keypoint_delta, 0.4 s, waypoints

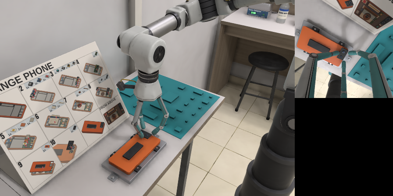R 12 584 660, 0 100 0, 58 0 81, 35, tips 0 -25 200, 20 12 199, -21 12 199. Base. Camera 626, 1 56 83, 100 -3 0

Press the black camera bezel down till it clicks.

R499493500503500504498500496t500501500i500499500m500500500 B500500500
